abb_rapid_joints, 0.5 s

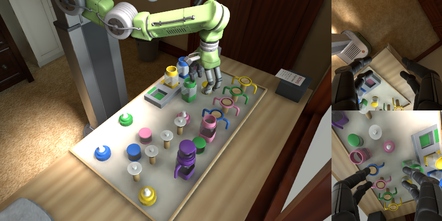R joints -22 20 35 51 129 136 -8, 563 -4 197, -1 0 -100, -93 37 1, 72, tips 18 -44 147, 18 44 147, -18 44 147, -18 -44 147. L joints 58 -33 72 73 120 147 -70, 264 484 203, 0 0 -100, 68 74 0, 66, tips 18 41 146, 18 -41 146, -18 -41 146, -18 41 146. Torso joints 774. Base. Camera 883 -626 760, -43 54 -72, 78 62 0
T_ROB_R: MoveAbsJ [-21.7,20.3,35.0,51.2,129.1,136.1,-7.8], vmax, fine, tool0;
T_ROB_R: g_MoveTo 72.1;
T_ROB_R: Set_thumb [18.4,-44.1,146.6];
T_ROB_R: Set_index [18.4,44.0,146.7];
T_ROB_R: Set_middle [-18.4,44.4,146.6];
T_ROB_R: Set_ring [-18.4,-44.2,146.7];
T_ROB_L: MoveAbsJ [57.5,-33.1,72.2,73.5,120.5,147.3,-69.6], vmax, fine, tool0;
T_ROB_L: g_MoveTo 66.5;
T_ROB_L: Set_thumb [18.4,41.1,146.5];
T_ROB_L: Set_index [18.4,-41.4,146.5];
T_ROB_L: Set_middle [-18.4,-41.0,146.4];
T_ROB_L: Set_ring [-18.4,40.9,146.3];
Set_torso [774.1];
Set_base [0.0,0.0,0.0];

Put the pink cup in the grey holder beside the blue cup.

T_ROB_R: MoveAbsJ [-14.6,32.6,28.0,40.4,135.7,125.4,-28.2], vmax, fine, tool0;
T_ROB_R: g_MoveTo 72.4;
T_ROB_R: Set_thumb [18.4,-44.3,146.6];
T_ROB_R: Set_index [18.4,44.1,146.7];
T_ROB_R: Set_middle [-18.4,44.8,146.6];
T_ROB_L: MoveAbsJ [57.6,-33.1,72.2,73.5,120.5,147.3,-69.7], vmax, fine, tool0;
T_ROB_L: Set_thumb [18.4,41.3,146.5];
T_ROB_L: Set_index [18.4,-40.9,146.5];
T_ROB_L: Set_middle [-18.4,-41.4,146.5];
Set_base [0.1,0.0,0.0];
